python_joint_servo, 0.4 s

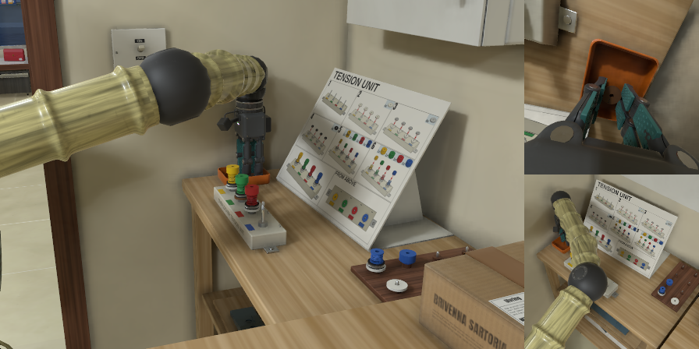R joints 106 -22 79 65 -70 -81 62, 606 480 -13, 1 0 -100, -38 93 0, 27. Torso joints 488. Camera 700 -866 443, -5 94 -33, 100 5 0
arm.servo_j([1.846, -0.387, 1.382, 1.133, -1.217, -1.416, 1.080])
arm.gripper.move(0.027)
torso.move(0.488)

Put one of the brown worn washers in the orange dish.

arm.gripper.move(0.039)
